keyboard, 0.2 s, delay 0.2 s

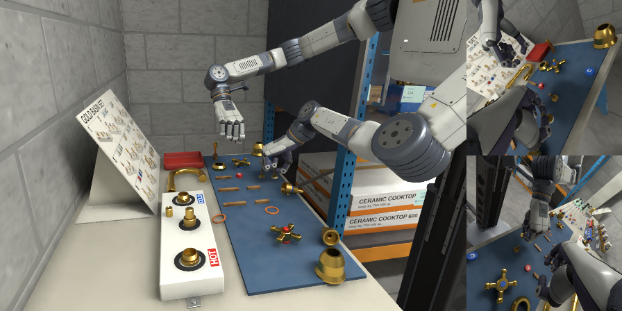R 7 300 920, 0 100 0, 45 0 -89, 11, tips 17 29 106, 18 65 108, 6 43 74, -10 40 66, -21 39 59. L 133 377 853, 0 100 0, 95 0 -31, 0, tips 17 -36 106, 20 -53 108, 7 -44 69, -10 -40 61, -21 -40 55. Base. Camera 416, 1 35 94, 100 -2 0

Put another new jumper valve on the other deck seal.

R> d31 f23 s9 x1 L> a21 r8 s42
